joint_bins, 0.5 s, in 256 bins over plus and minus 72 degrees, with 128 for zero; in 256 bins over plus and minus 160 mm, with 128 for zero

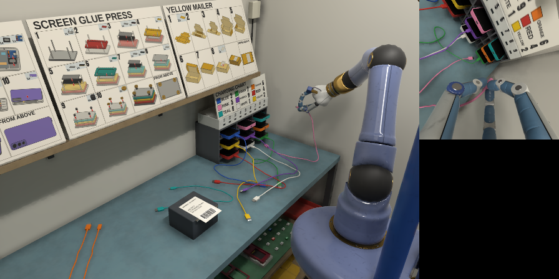R joints 71 29 13 93 56 46 -37, 486 -425 222, 77 0 -64, 32 -86 38, 5, tips 0 -13 146, 5 2 141, -11 7 146. Torso joints 460. Base. Camera -132 875 759, 59 -67 -45, -75 -66 0

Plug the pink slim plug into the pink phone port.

124 116 122 110 116 148 155 0 128 128 128 128 129 128 128 127 128 128 128 128 128
